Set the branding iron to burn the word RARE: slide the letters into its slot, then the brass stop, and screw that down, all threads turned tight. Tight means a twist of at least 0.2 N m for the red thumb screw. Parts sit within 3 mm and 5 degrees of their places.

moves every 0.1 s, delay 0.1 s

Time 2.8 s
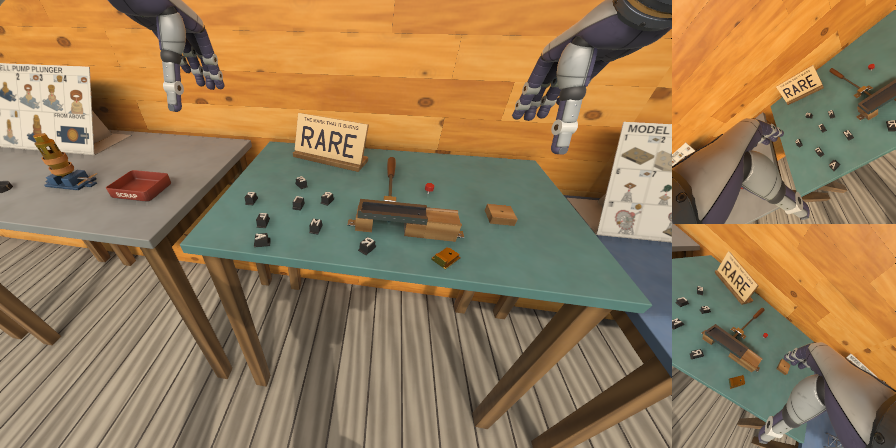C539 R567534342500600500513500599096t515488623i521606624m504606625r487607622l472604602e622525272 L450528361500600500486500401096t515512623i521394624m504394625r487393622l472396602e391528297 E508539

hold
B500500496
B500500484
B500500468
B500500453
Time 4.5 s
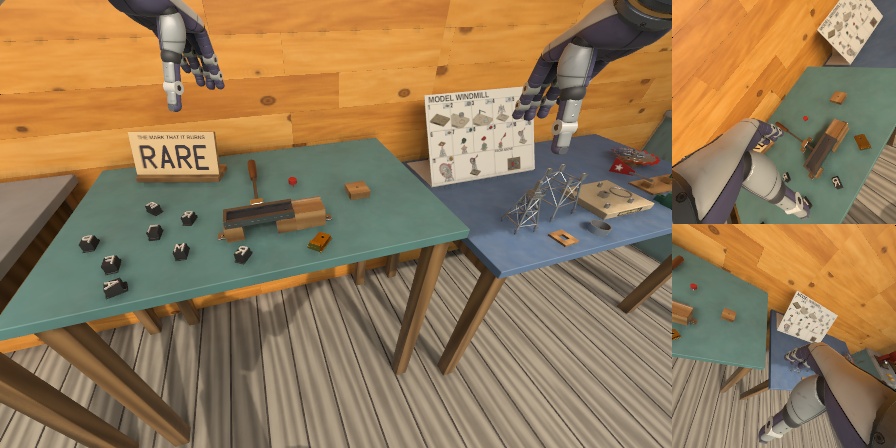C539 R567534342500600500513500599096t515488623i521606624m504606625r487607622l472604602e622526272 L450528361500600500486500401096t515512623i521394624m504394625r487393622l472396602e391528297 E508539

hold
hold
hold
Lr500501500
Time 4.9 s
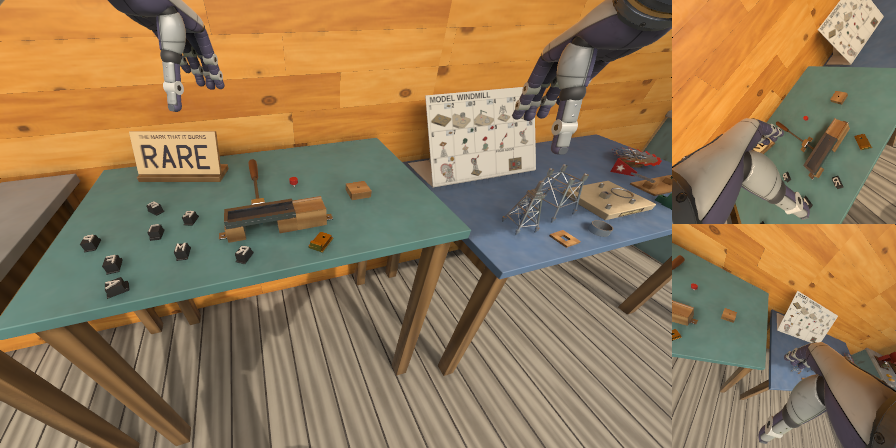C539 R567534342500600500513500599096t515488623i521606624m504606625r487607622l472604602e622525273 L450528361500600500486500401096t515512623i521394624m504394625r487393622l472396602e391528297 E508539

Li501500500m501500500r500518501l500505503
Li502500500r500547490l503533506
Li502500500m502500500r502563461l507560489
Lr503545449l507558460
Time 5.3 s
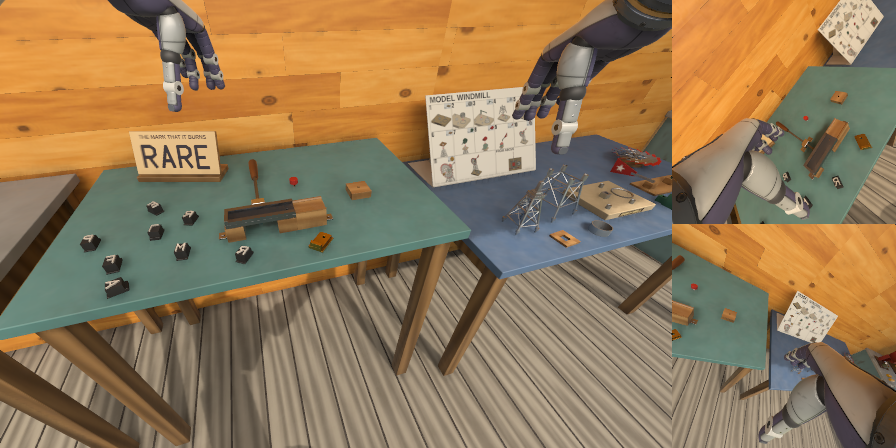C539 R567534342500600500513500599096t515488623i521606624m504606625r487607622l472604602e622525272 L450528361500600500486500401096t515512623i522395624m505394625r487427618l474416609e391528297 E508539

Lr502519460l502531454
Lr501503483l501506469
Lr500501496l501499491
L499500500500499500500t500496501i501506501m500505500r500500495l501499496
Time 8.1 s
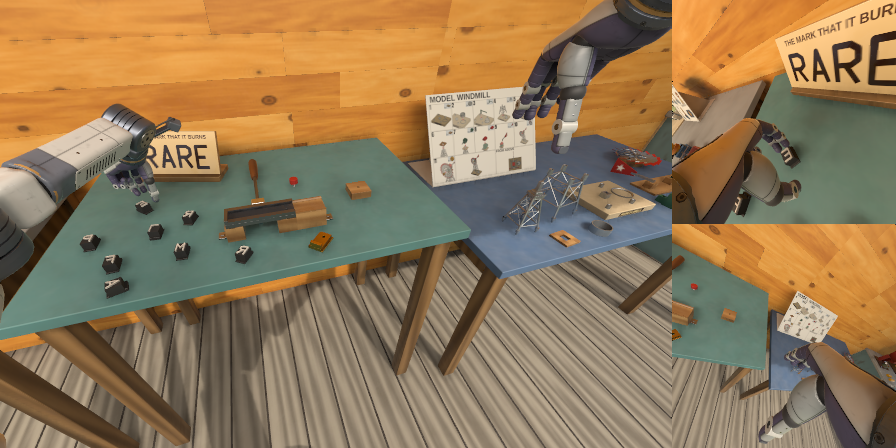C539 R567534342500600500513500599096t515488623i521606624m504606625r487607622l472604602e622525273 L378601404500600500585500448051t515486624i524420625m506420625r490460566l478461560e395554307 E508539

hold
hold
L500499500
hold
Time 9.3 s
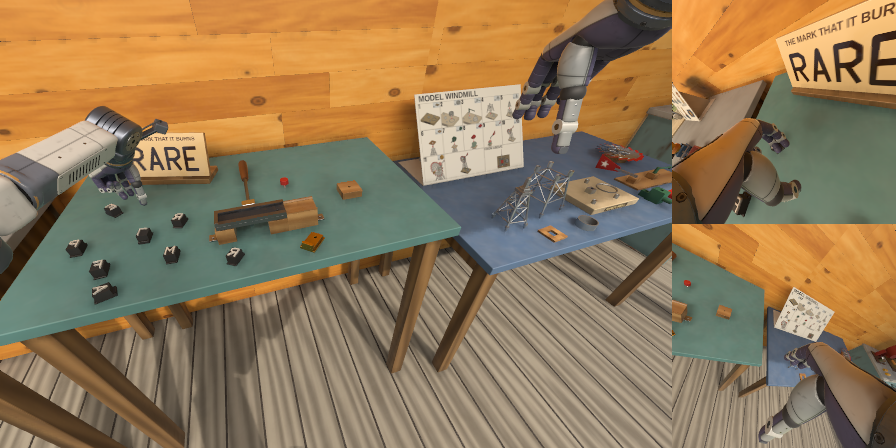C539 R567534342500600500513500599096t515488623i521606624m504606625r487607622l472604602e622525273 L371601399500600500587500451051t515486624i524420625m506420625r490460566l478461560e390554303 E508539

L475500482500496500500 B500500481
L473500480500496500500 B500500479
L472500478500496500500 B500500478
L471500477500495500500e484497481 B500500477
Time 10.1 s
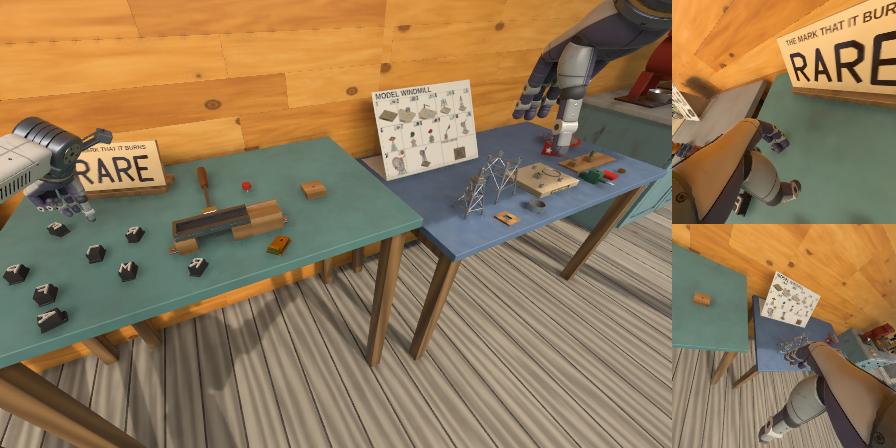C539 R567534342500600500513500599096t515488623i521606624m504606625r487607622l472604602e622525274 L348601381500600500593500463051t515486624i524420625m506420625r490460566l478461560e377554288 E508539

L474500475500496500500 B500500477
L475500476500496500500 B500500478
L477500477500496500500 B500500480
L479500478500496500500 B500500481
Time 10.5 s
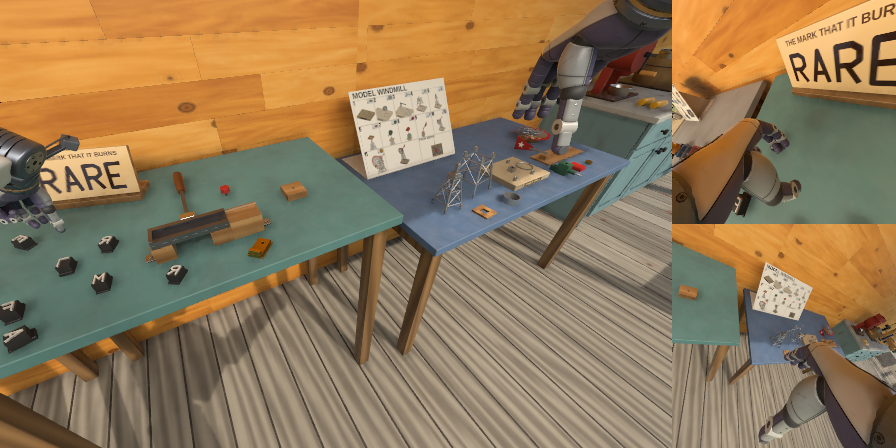C539 R567534342500600500513500599096t515488623i521606624m504606625r487607622l472604602e622525273 L338601371500600500595500469051t515486624i524420625m506420625r490460566l478461560e372555279 E508539

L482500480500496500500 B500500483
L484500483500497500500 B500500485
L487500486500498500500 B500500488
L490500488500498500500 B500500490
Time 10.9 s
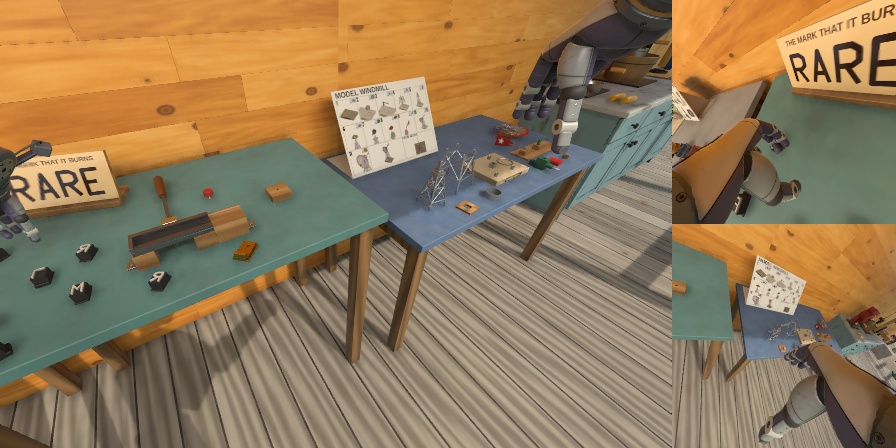C539 R567534342500600500513500599096t515488623i521606624m504606625r487607622l472604602e622525273 L331601363500600500596500473051t515486624i524420625m506420625r490460566l478461560e368555273 E508539

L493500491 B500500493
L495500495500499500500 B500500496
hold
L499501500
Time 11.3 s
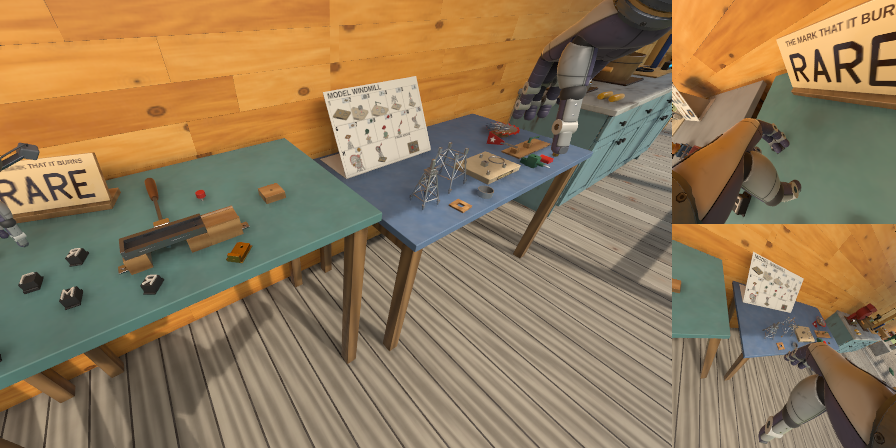C539 R567534342500600500513500599096t515488623i521606624m504606625r487607622l472604602e622525273 L328601359500600500597500475051t515486624i524420625m506420625r490460566l478461560e367555270 E508539

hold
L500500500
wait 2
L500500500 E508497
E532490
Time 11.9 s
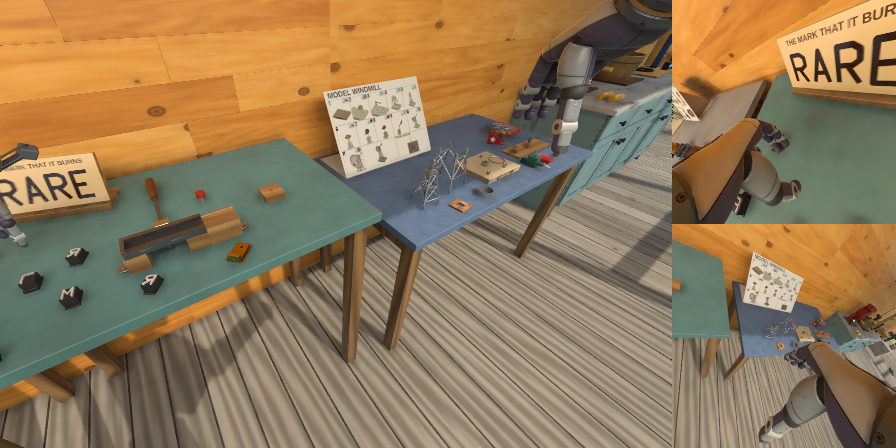C539 R567534342500600500513500599096t515488623i521606624m504606625r487607622l472604602e622525272 L328601359500600500597500475051t515486624i524420625m506420625r490460566l478461560e368556271 E508539

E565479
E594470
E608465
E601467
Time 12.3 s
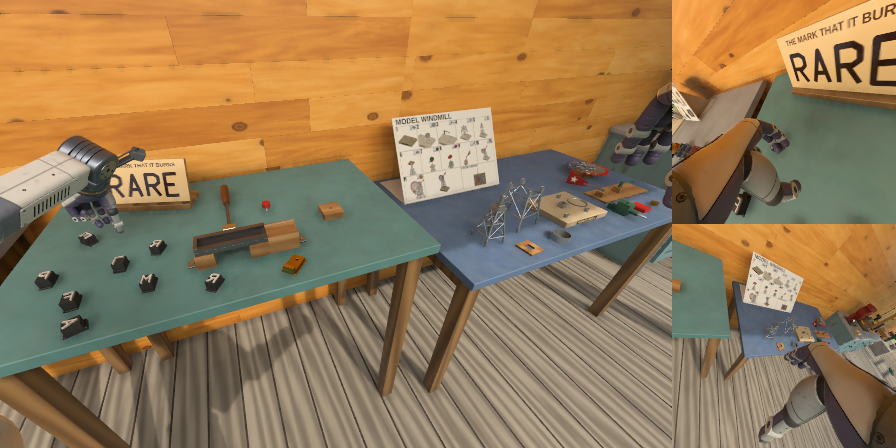C534 R596536319500600500540500592096t515488623i521606624m504606625r487607622l472604602e630527238 L370603401500600500587500450051t515486624i524420625m506420625r490460566l478461560e384558305 E524534

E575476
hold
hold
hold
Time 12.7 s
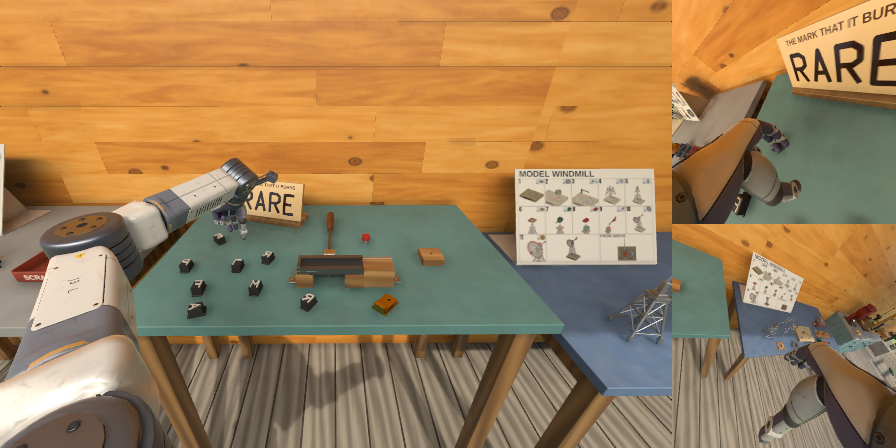C528 R620538285500600500566500575096t515488623i521606624m504606625r487607622l472604602e627530197 L431606433500600500567500426051t515486624i524420625m506420625r490460566l478461560e414560337 E542528

hold
hold
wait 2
L496493502
L491486504500499500500
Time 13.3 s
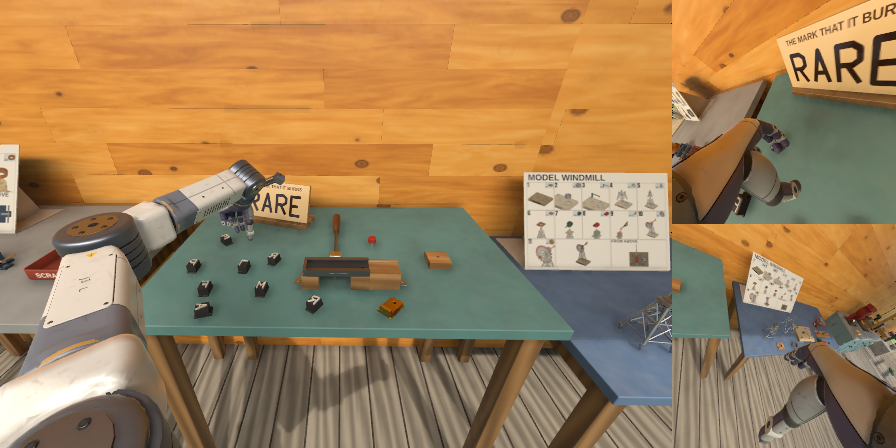C528 R620538284500600500567500575096t515488623i521606624m504606625r487607622l472604602e627530196 L432606433500600500566500425051t515486624i524420625m506420625r490460566l478461560e415560337 E542528

L478486510500497500500
L468491514500496500500
L466501515500496500500
L472509512500497500500
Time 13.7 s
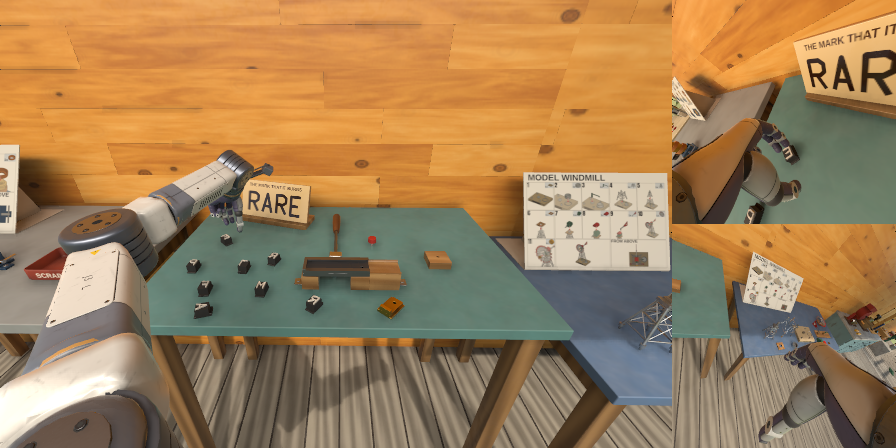C528 R620538284500600500567500575096t515488623i521606624m504606625r487607622l472604602e627530196 L422601438500600500569500428051t515486624i524420625m506420625r490460566l478461560e417559339 E542528

L483513508500498500500
L492512504
L498507501
hold
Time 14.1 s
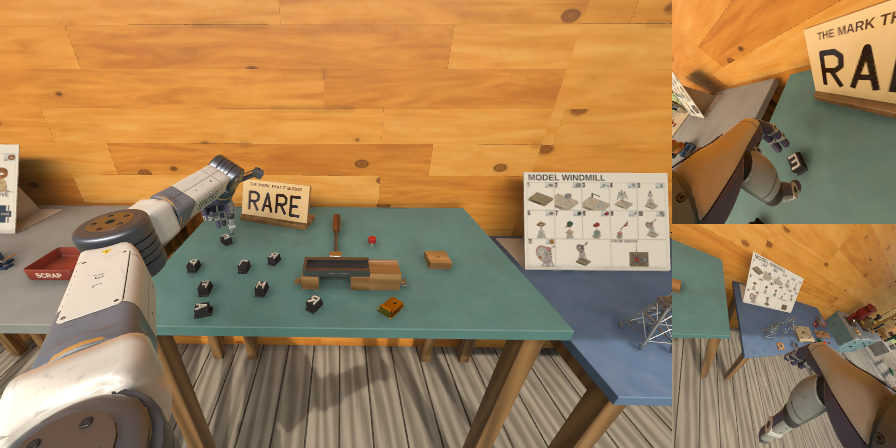C528 R620538284500600500567500575096t515488623i521606624m504606625r487607622l472604602e627530196 L415606440500600500571499430051t515486624i524420625m506420625r490460566l478461560e419560340 E542528

hold
L495503502t500495500i500505500m500504500
L492507504
L492512505t500495500i500505500m500504500
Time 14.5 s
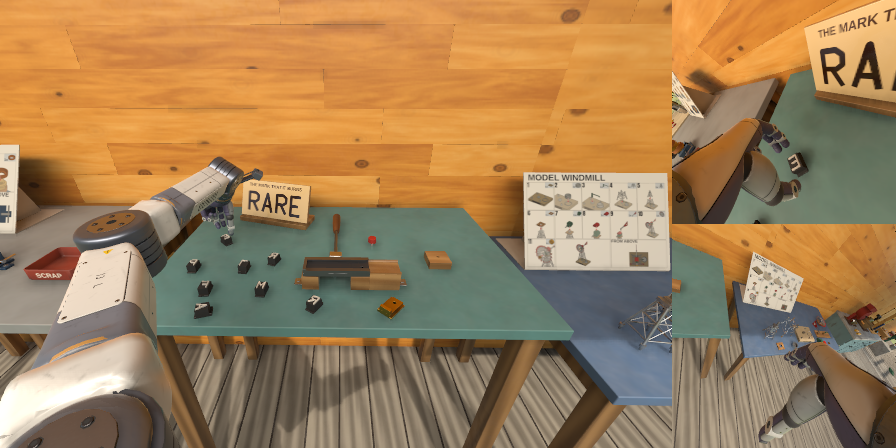C528 R620538284500600500567500575096t515488623i521606624m504606625r487607622l472604602e627530196 L414607441500600500571500430047t515484624i524422625m506422625r490460566l478461560e419560340 E542528

L495514504501500501500t500496500i500505500m500504500
L497515502t500496500i500505500m500504500
L499515500i500505500m500504500
L500512500t500496500i500505500m500504500
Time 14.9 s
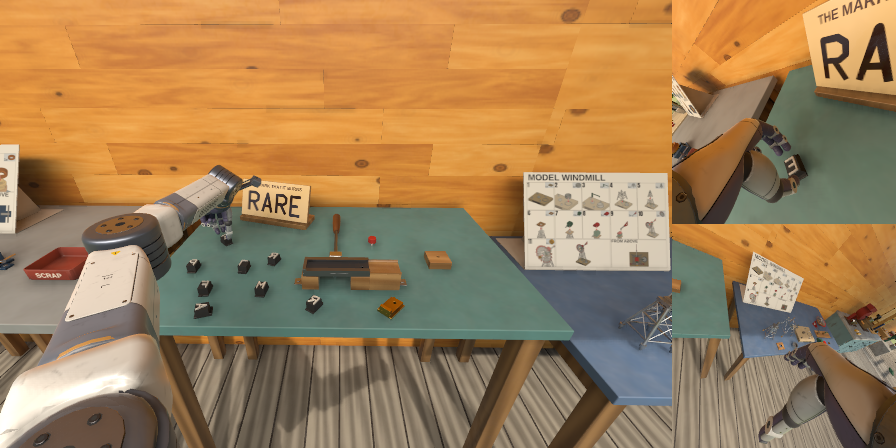C528 R620538284500600500567500575096t515488623i521606624m504606625r487607622l472604602e627530196 L412612442499600500571501430036t515479624i524429625m506427625r490460566l478461560e421562341 E542528

L500507500t500496500i500505500m500504500
L500503500i500505500m500504500
Lt500496500i500505500m500504500
Lt500496500i500505500m500504500
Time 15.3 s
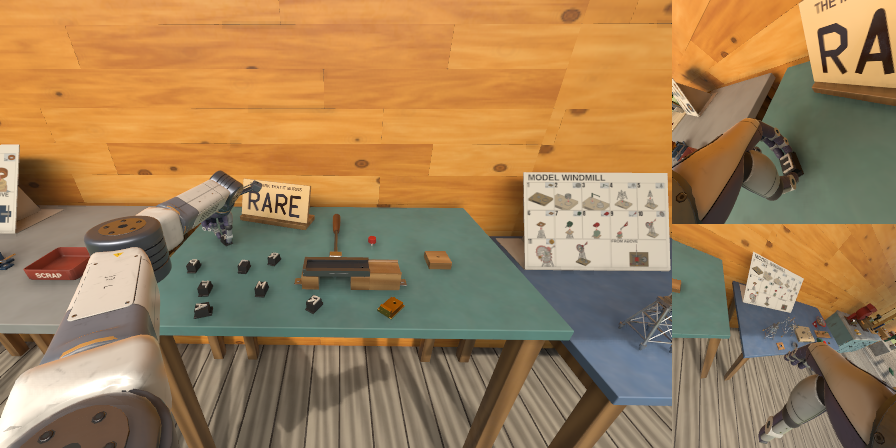C528 R620538284500600500567500575096t515488623i521606624m504606625r487607622l472604602e627530196 L412615442499600501571501430027t515476624i524434625m506432625r490460566l478461560e421563341 E542528

L500500500t500501500i500499500m500504501
Lt500499500i500502500m500499501
Lt501490498i499505499m500502499r500500499l500500499
Lt501481495i499510497m500506497r500500497l501500497
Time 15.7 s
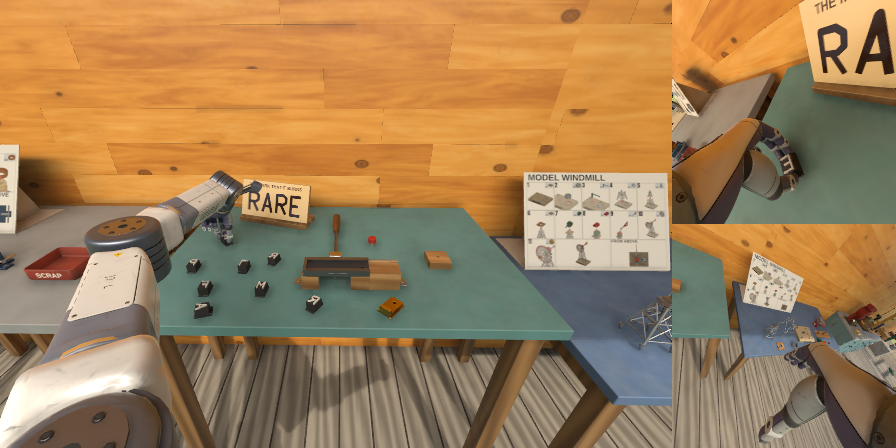C528 R620538284500600500567500575096t515488623i521606624m504606625r487607622l472604602e627530196 L412615442499600501571501430026t515476625i524435626m506434626r490460566l478461560e421563341 E542528

Lt502477493i498511496m500510496
L501499499i498512496r500500497
L507491497500501500500r500500497l501500498
L517483493500503500500l501500498
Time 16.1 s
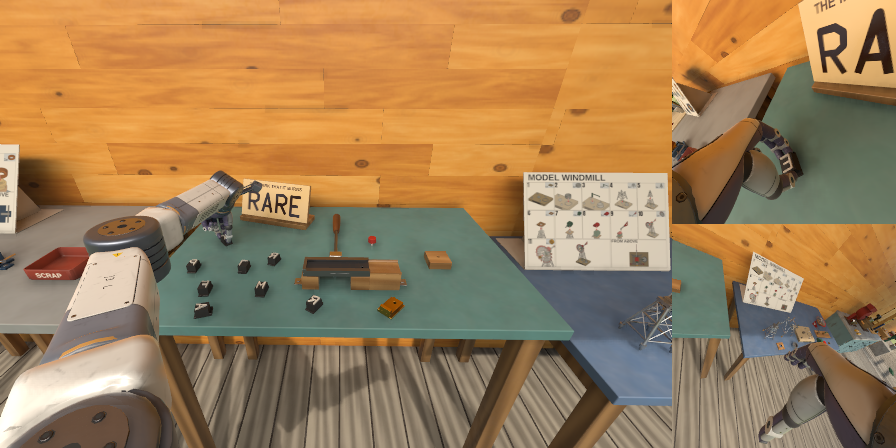C528 R620538284500600500567500575096t515488623i521606624m504606625r487607622l472604602e627530196 L413615442499600500571501430023t515473624i523436625m506435625r490460563l479461557e421563341 E542528

L534478486500508500500r500500497l500500498
L548477479500511500500r500500497l500500498
L557478475499512500500
L559481475499512500500i499513496r500499497l500499498
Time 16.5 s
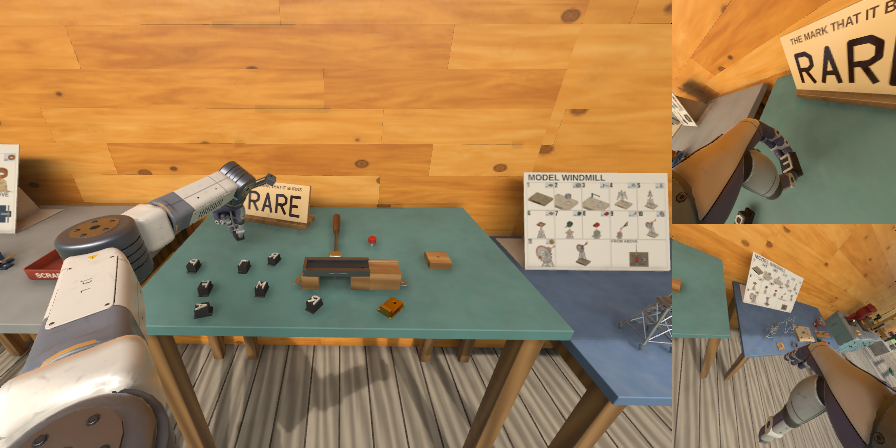C528 R620538284500600500567500575096t515488623i521606624m504606625r487607622l472604602e627530196 L428606435499600501562501422023t515473624i523436625m506435625r490460559l479461554e415561337 E542528

Re500500500 L560484475499511499500e499494499
L561486475500511499500
L562487474500510500500i498512496r500499499l500499499
L562489474499510500500
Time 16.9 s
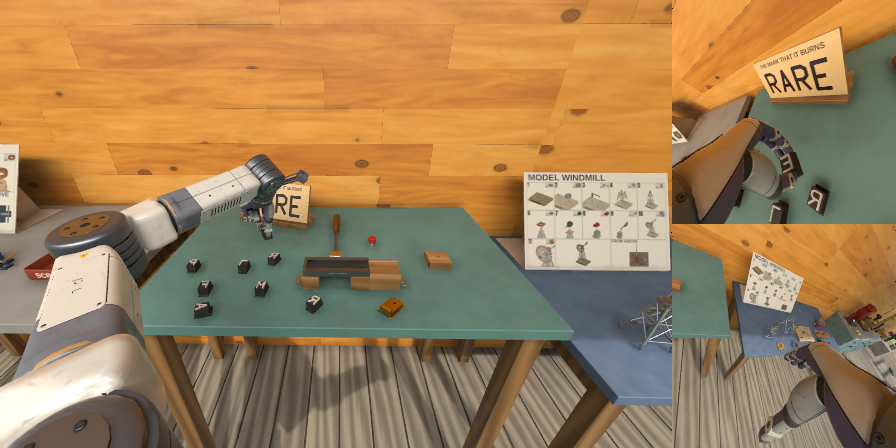C528 R620538284500600500567500575096t515488623i521606624m504606625r487607622l472604602e627530196 L456599424499600501548501412023t515473624i524436625m507435625r490459557l479459552e415559337 E542528

L562490474499510500500
L561491474499510500500r499499499l500499499
L561492474499510500500e522496512
L562493474499511499500e525495513
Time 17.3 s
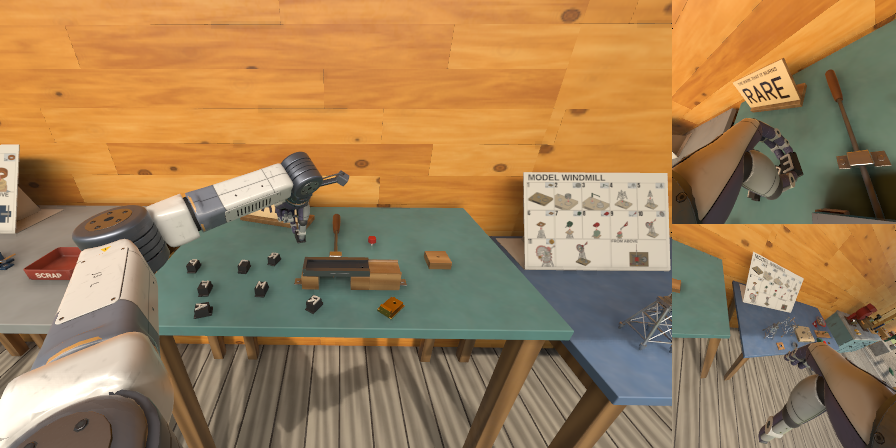C528 R620538284500600500567500575096t515488623i521606624m504606625r487607622l472604602e627530196 L479595414499600501536501407023t515473624i524436625m507435625r490458556l478458551e420559341 E542528

L563495474500511499500e528494513
L562497474500511500500
L561500474500511500500t503479493r500499500
L559503475499512500500
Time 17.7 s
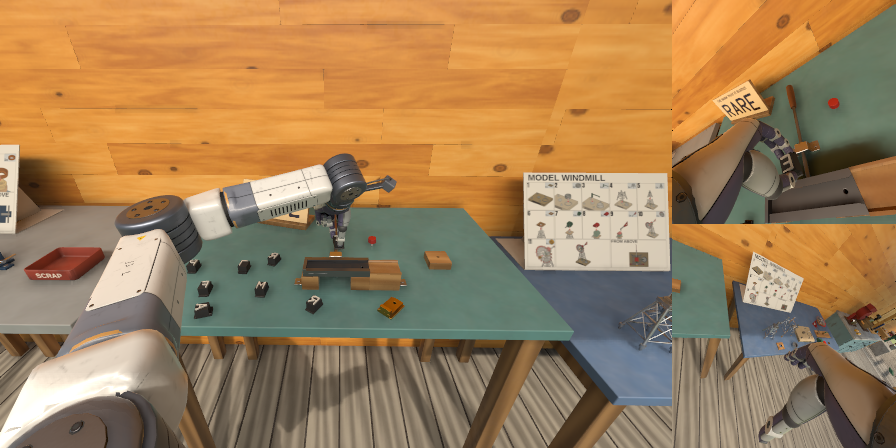C528 R620538284500600500567500575096t515488623i521606624m504606625r487607622l472604602e627530196 L505594404499600501521501402023t515473624i524436625m507435625r490458556l478458551e432557346 E542528

L550508478499512500500
L541512482500511500500e524502506
L526514489500508499500e513502503
L514513495500505499500e505501501
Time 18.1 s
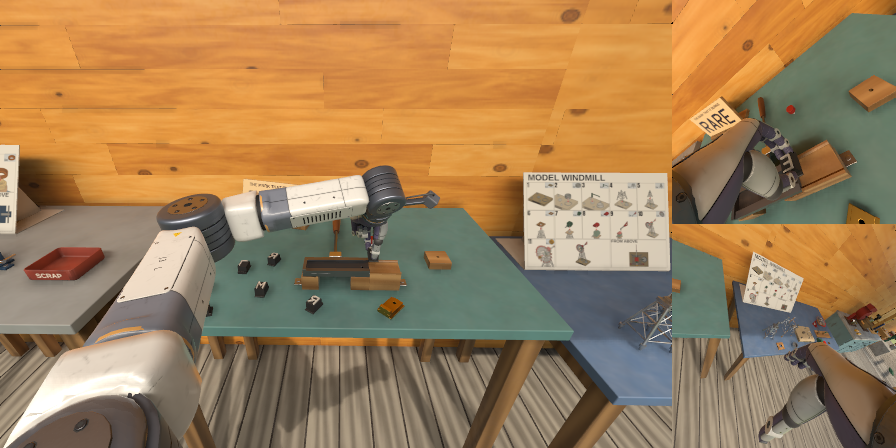C528 R620538284500600500567500575096t515488623i521606624m504606625r487607622l472604602e627530196 L525597395499600501505501400023t515473624i524436625m507435625r490457556l478458551e444558350 E542528

L504509498e501501500
Le500500500
hold
hold
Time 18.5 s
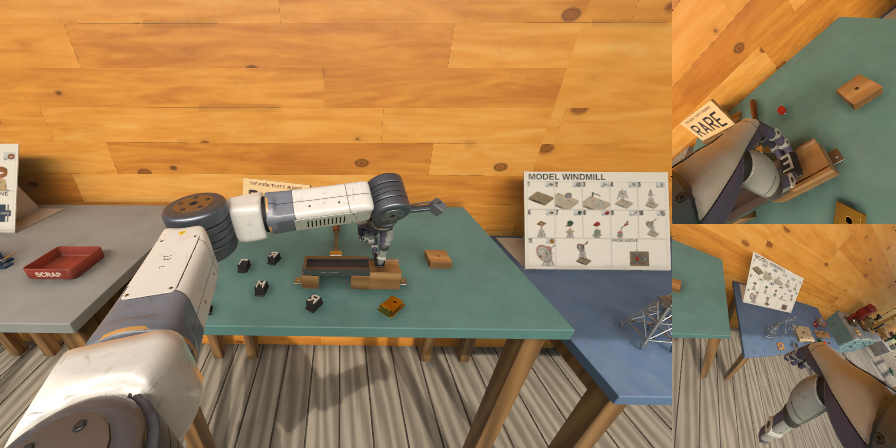C528 R620538284500600500567500575096t515488623i521606624m504606625r487607622l472604602e627530196 L527600394500600500502500400023t515473624i524436625m507435625r490457556l478458551e446557351 E542528

Lt504479494i498513496
hold
L501502500
L502504500500499500500
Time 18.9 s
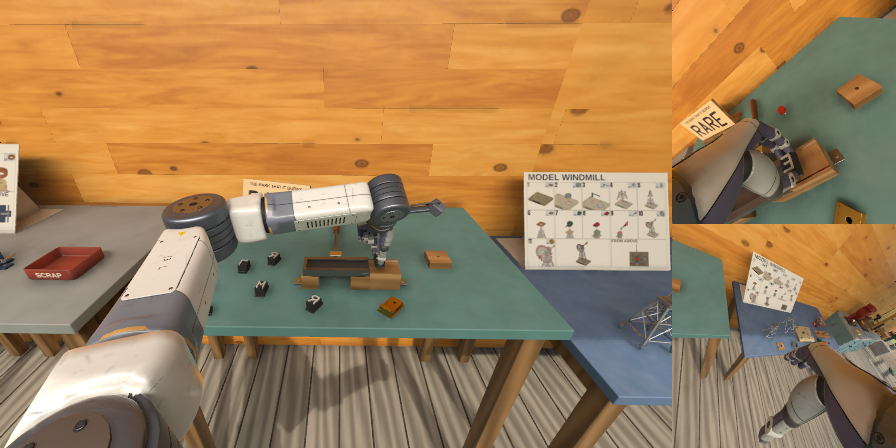C528 R620538284500600500567500575096t515488623i521606624m504606625r487607622l472604602e627530196 L527600394500600500502500400023t516473624i524436625m506435625r490457556l478458551e446558351 E542528

L502506500500498500500
L500506500
L498504500
L496502500
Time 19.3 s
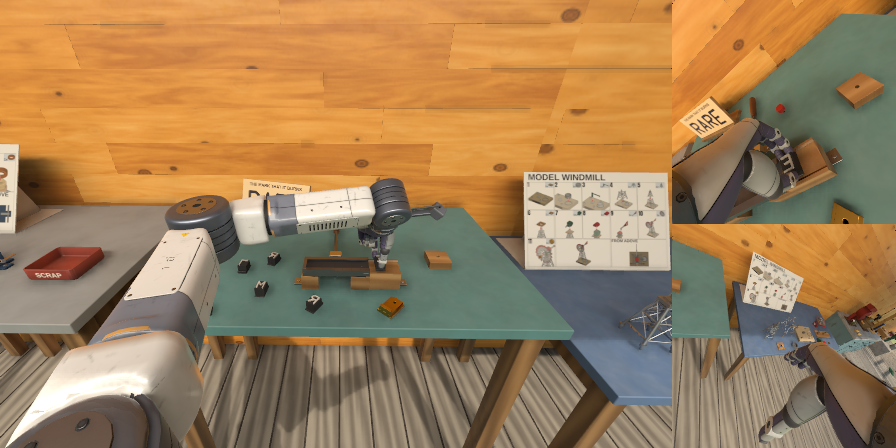C528 R620538284500600500567500575096t515488623i521606624m504606625r487607622l472604602e627530196 L527602394500600500504500400023t516473624i524436625m506435625r490457556l478458551e447558351 E542528

L496500500
hold
hold
hold
Lt501489497i499506498m500504498
